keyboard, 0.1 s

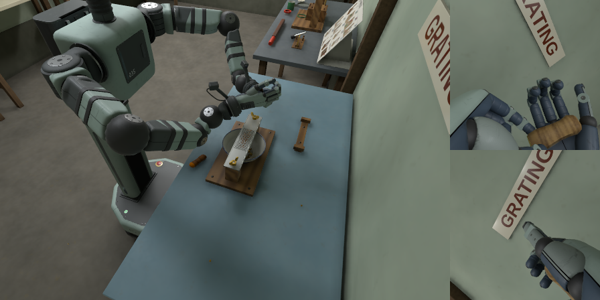R 129 405 644, 49 -37 79, 84 -6 -54, 0, tips 54 80 67, 19 67 88, 4 70 94, -11 65 89. L 116 463 616, -32 -31 -89, -94 2 33, 7, tips 13 -25 104, 13 -52 105, 5 -38 52, -9 -36 47. Base. Camera 751, 1 75 66, 100 -1 0

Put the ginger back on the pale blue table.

R> a1 f3 s11 L> x7
